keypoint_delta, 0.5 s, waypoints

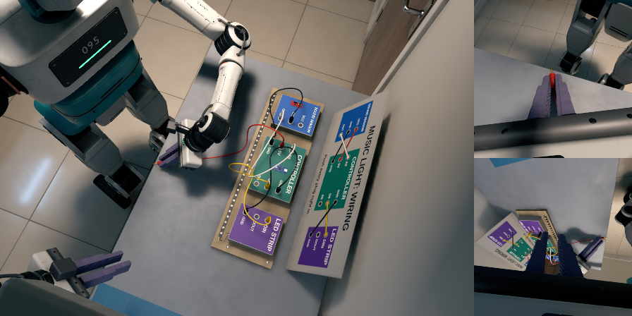R -238 844 75, 58 75 33, -69 23 69, 20. L -198 1054 383, -61 79 -5, -9 0 100, 10. Camera 1071, 2 94 35, 100 -2 0

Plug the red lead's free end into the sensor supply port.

R500500500 L527432532505502465519510491
